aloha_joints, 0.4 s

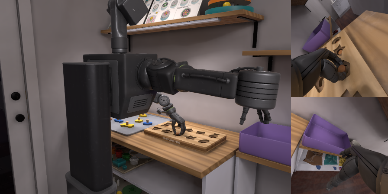R joints 113 97 -116 135 51 -77 74, 402 -400 218, 0 1 -100, 85 -52 0, 81, tips 13 -10 103, 18 89 104, 3 90 105, -11 90 102, -24 88 86. L joints 73 33 -102 90 92 -34 -27, 496 35 43, 0 0 -100, -22 97 0, 19, tips 12 -23 104, 20 -55 105, 5 -55 105, -9 -36 47, -18 -35 43. Torso joints 816. Base. Camera -526 -718 480, 70 69 -18, 70 -71 -1
[1.278, 0.583, -1.784, 1.571, 1.608, -0.596, -0.478, 0.24, 0.012, -0.023, 0.104, 0.020, -0.055, 0.105, 0.005, -0.055, 0.105, -0.009, -0.036, 0.047, -0.018, -0.035, 0.043, 1.973, 1.699, -2.027, 2.355, 0.881, -1.352, 1.290, 1.00, 0.013, -0.010, 0.103, 0.018, 0.089, 0.104, 0.003, 0.090, 0.105, -0.011, 0.090, 0.102, -0.024, 0.088, 0.086, 0.816, 0.000, 0.000, 0.000]

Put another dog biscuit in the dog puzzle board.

[1.278, 0.583, -1.784, 1.572, 1.608, -0.596, -0.478, 0.23, 0.012, -0.022, 0.104, 0.020, -0.056, 0.105, 0.005, -0.056, 0.105, -0.009, -0.035, 0.048, -0.018, -0.035, 0.043, 1.973, 1.699, -2.027, 2.355, 0.881, -1.352, 1.291, 1.00, 0.013, -0.010, 0.103, 0.018, 0.089, 0.104, 0.003, 0.090, 0.105, -0.011, 0.090, 0.102, -0.024, 0.088, 0.086, 0.816, 0.000, 0.000, 0.000]
